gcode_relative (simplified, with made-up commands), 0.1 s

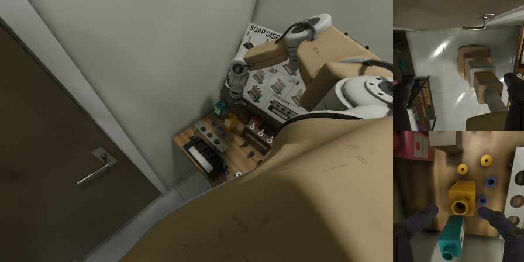R 348 -545 992, -1 -15 -99, 5 99 -15, 57, tips 0 -37 146, 0 37 146. L 393 228 1414, 0 0 -100, 0 -100 0, 126, tips 0 75 146, 0 -74 147. Base. Head -40 55. Camera 71 -49 1581, 44 -37 -82, -64 -77 0

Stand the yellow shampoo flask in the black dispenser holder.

T1 G91 G1 X-0.2 Y0.3 Z-2.2 A0.1 B0.1 C0.4 S57.3
